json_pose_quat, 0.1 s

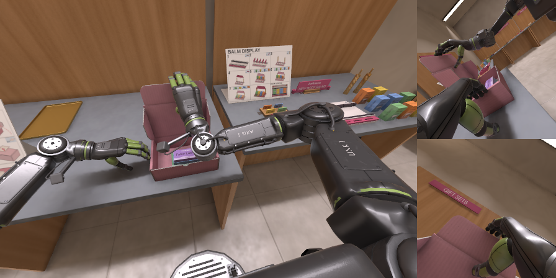R 567 -18 1112, 95 15 -28, 27 5 96, 82, tips 15 -2 124, 21 95 125, 4 95 125, -12 96 122, -27 94 107. L 471 157 914, 2 -51 -86, -3 86 -51, 72, tips 15 -4 124, 21 -92 125, 4 -89 125, -12 -90 122, -27 -90 109. Base. Camera 101 -17 1360, 68 -16 -71, -23 -97 0
{"right": {"position": [0.567, -0.018, 1.112], "rotation": [0.390, 0.517, 0.609, 0.458], "gripper": 0.082, "thumb": [0.015, -0.002, 0.124], "index": [0.021, 0.095, 0.125], "middle": [0.004, 0.095, 0.125], "ring": [-0.012, 0.096, 0.122], "little": [-0.027, 0.094, 0.107]}, "left": {"position": [0.471, 0.157, 0.914], "rotation": [0.004, -0.015, 0.964, -0.264], "gripper": 0.072, "thumb": [0.015, -0.004, 0.124], "index": [0.021, -0.092, 0.125], "middle": [0.004, -0.089, 0.125], "ring": [-0.012, -0.090, 0.122], "little": [-0.027, -0.090, 0.109]}, "base": [0.000, 0.000, 0.000]}

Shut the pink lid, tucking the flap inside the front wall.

{"right": {"position": [0.567, -0.019, 1.111], "rotation": [0.389, 0.518, 0.609, 0.457], "gripper": 0.083, "middle": [0.004, 0.096, 0.125], "little": [-0.028, 0.096, 0.107]}, "left": {"position": [0.471, 0.157, 0.913], "rotation": [0.003, -0.015, 0.966, -0.258], "gripper": 0.070, "index": [0.021, -0.087, 0.125], "middle": [0.004, -0.090, 0.125], "ring": [-0.012, -0.089, 0.121], "little": [-0.028, -0.092, 0.108]}}
